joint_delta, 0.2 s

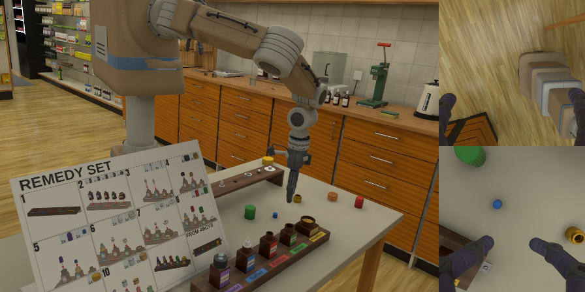R joints 70 63 -104 87 -58 -7 70, 323 -467 76, 0 1 -100, 74 68 0, 41, tips 0 -29 146, 0 28 146. L joints -26 147 34 115 -59 40 -113, 345 322 418, 0 0 -100, 0 -100 0, 126, tips 0 75 146, 0 -74 147. Torso joints 687. Base. Camera -344 -1199 547, 46 82 -33, 88 -47 6

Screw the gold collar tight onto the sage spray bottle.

R505397491407503519390501t500501500i500500500 L501499500501500500500500 B500500500
